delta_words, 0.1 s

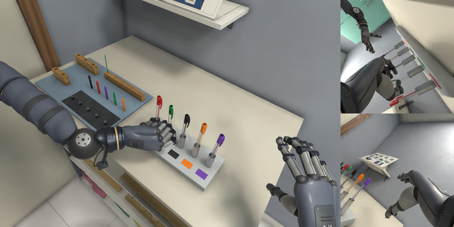R 258 372 216, -6 42 90, -4 -91 42, 96, tips 15 -12 123, 21 106 124, 4 106 125, -13 107 122, -28 104 102. L 25 445 377, 56 10 83, -83 0 56, 8, tips 18 -30 106, 18 -64 108, 7 -43 74, -10 -41 66, -21 -39 60. Base. Camera 553, 6 72 69, 100 -8 0

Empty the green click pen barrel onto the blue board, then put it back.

R right 0t500500500i500500500m500500500r500500500l500500500 L right 9 up 1 away 14 tipaway 0 open 1t500500500i500500500m500500500r500500500l500500500 B500500500
